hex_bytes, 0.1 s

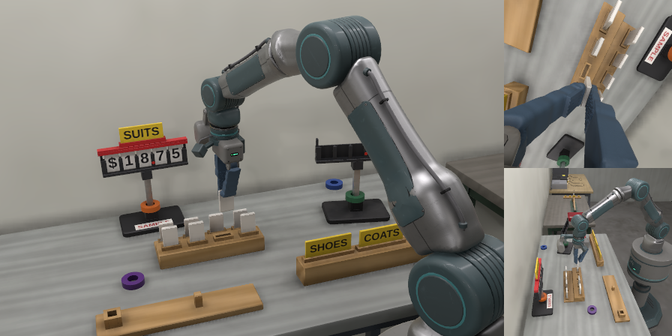R -84 586 1195, -4 100 5, -41 -6 91, 6. Base. Camera 747, -1 40 92, 100 4 0

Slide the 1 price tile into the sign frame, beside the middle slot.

79881078077B804701FFF800800800
